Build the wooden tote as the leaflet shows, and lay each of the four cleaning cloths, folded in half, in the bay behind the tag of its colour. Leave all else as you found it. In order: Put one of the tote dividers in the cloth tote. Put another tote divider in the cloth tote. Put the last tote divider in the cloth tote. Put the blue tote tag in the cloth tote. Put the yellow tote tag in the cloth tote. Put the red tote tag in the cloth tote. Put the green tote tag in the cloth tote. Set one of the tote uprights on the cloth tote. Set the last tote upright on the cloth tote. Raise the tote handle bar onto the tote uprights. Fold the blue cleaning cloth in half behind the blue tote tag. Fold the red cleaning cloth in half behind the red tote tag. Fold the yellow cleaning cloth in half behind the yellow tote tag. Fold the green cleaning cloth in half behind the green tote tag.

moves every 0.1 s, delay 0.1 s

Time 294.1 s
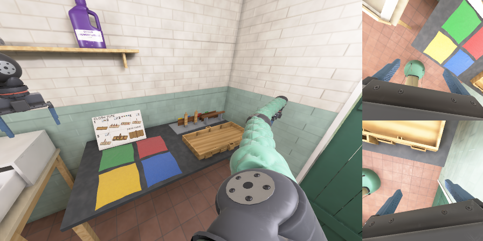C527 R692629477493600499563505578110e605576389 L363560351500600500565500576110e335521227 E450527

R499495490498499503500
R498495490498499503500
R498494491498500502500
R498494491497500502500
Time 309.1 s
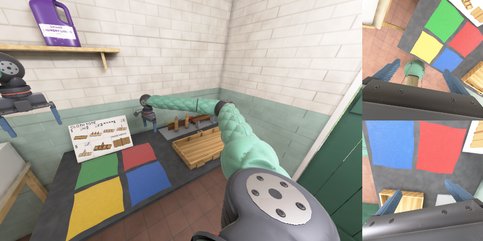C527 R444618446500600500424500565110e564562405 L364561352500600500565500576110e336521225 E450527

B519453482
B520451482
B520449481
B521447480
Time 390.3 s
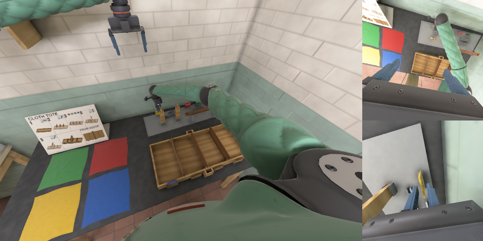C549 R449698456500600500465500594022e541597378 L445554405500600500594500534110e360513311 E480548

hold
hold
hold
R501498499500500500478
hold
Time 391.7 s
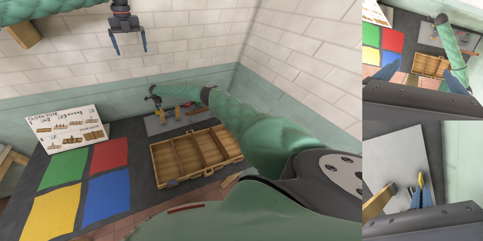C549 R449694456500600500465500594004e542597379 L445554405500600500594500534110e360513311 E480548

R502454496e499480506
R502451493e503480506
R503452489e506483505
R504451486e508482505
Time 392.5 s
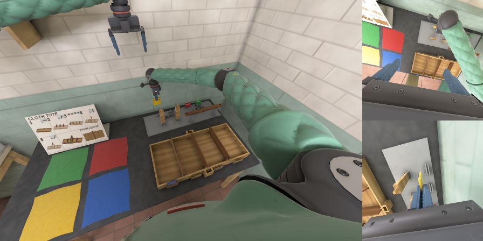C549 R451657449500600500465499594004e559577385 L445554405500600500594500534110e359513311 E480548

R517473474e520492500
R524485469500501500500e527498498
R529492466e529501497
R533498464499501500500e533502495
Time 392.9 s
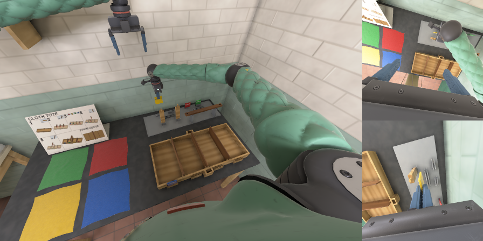C549 R459648438499600501465499594004e572572385 L445554405500600500594500534110e359513312 E480548

R534499463499501500500
R533499462499502499500
R532500463
R532502464
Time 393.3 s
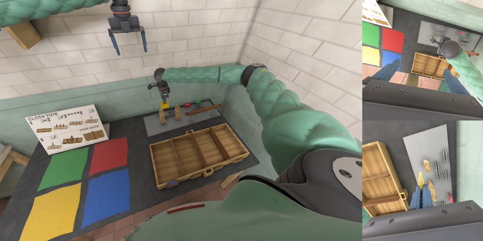C549 R472647424500600501467499594004e589571382 L444554405500600500594500534110e359513312 E480548

R533503465500501500500
R536506465e533503488
R536508468e531501488
R536510470
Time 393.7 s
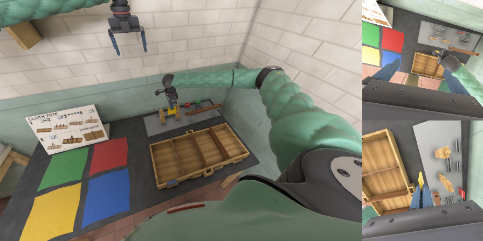C549 R486650410500600501468499595004e605572377 L444554405500600500594500534110e359514312 E480548

R537512470
R537512470
R538512470
R536511470
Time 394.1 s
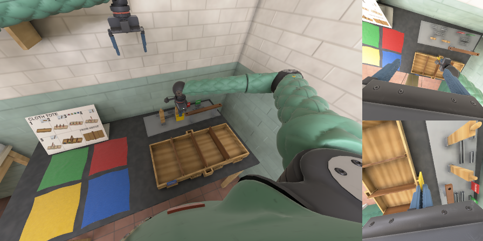C549 R501655398500600501468499595004e620573370 L444554405500600500594500534110e358514312 E480548

R536511470
R536511470e528500481
R537511471e528498480
R537511470
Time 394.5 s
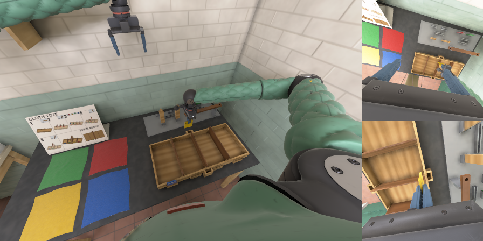C548 R516660387500600501468499595004e634573361 L444554405500600500594500534110e358514312 E480548

R537512470
R537511470
R537511471
R537512470
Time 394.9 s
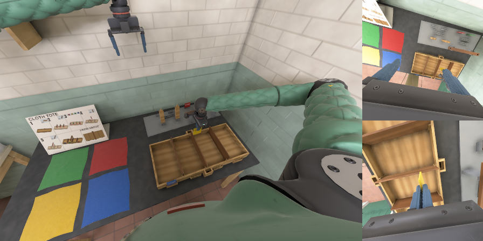C548 R531665375500600501468499595004e647572350 L444554406500600500594500534110e358514312 E480548

R536511470
R537511470
R535511470
R532512467
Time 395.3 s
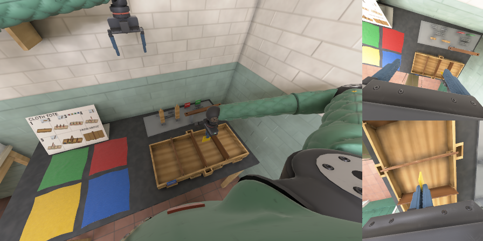C548 R546671364500600501468499595004e660571337 L443554406500600500594500534110e358514312 E480548

R527512464e517494478
R522512461e513495482
R517513457
R515513456
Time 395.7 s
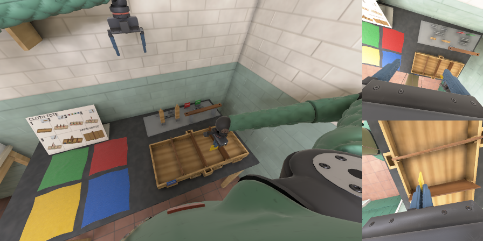C548 R557676349500600501468499595004e668568326 L443554406500600500594500534110e357514313 E480548

R515514455
R513512460
R510510468
R506510479499500500500
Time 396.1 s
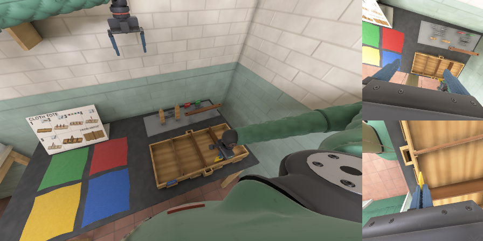C548 R562682333500600501468499595004e672568319 L443554406500600500594500534110e357514313 E480548

R502509491
R499506497
hold
hold
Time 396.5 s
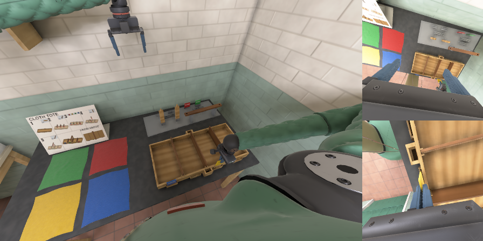C548 R563686329500600500468500595004e672569318 L443554406500600500594500534110e357514313 E480548

hold
hold
R500498499
hold
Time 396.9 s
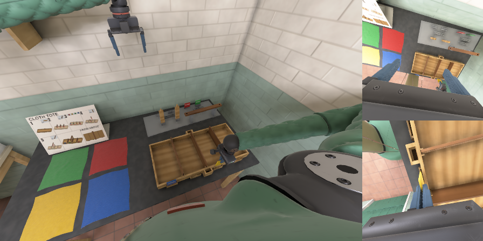C548 R563685329500600500468500595004e673569318 L443554406500600500594500534110e357514313 E480548

R499500499
R499501499
R499502498
R499503498
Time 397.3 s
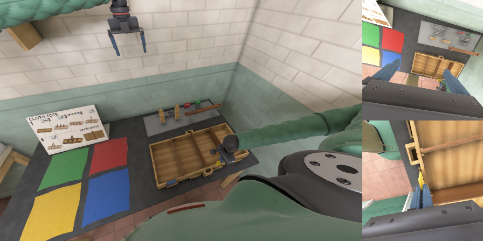C548 R563686330500600500468500595004e672569318 L443554406500600500594500534110e357514313 E480548

R499504498
R499505498
R499505498
R499505498
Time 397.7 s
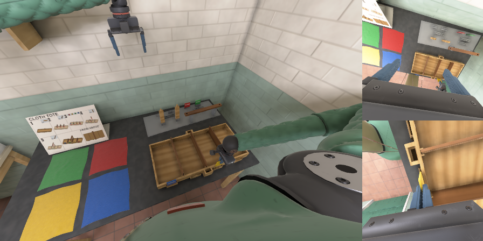C548 R563688329500600500468500595004e672570319 L443554406500600500594500534110e357514313 E480548

R500504499
R500505499
R500505499
R499505498
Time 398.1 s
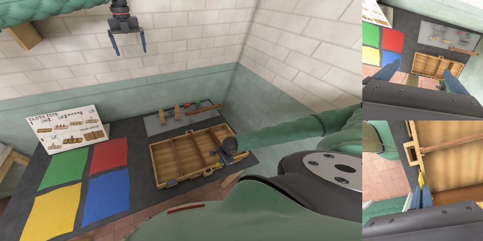C548 R563691329500600500468500595004e671571320 L443554406500600500594500534110e357514313 E480548

R499504498
R499504498
R500504499
R500505499
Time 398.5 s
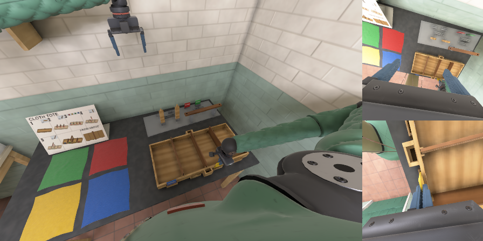C548 R563693329500600500468500595004e670572321 L443554406500600500594500534110e357514313 E480548

R500505499
R499505498
R499505498e495502508
R499505498
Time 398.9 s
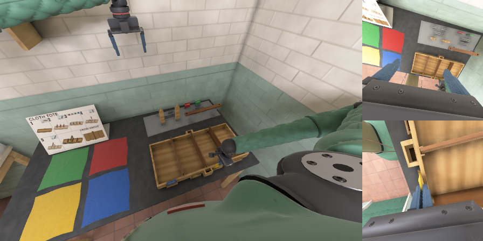C548 R563696329500600500468500595004e670574322 L443554406500600500594500534110e357514313 E480548

R499504499
R500504499
R500504499
R500504499
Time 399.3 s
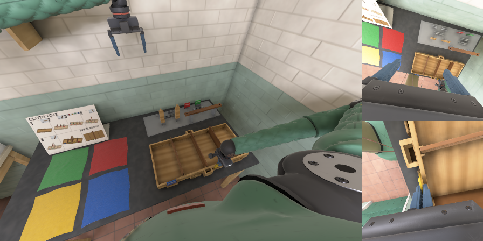C548 R563698329500600500468500595004e669574323 L443554406500600500594500534110e358514313 E480548

R500504499
R499503499
hold
R499498499
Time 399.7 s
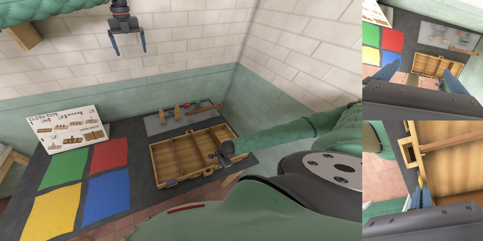C548 R563700329500600500468500595004e668575324 L443554406500600500594500534110e357514313 E480548

hold
R500499499
hold
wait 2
R499499498501500500518
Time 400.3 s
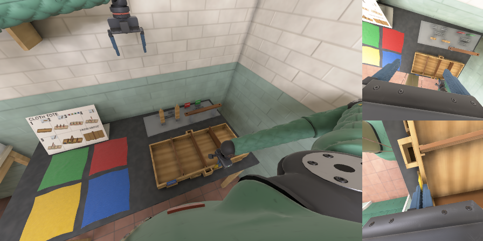C548 R563700329500600500468500595004e668575324 L443554406500600500594500534110e357514313 E480548

hold
R499499499500500500500
hold
hold
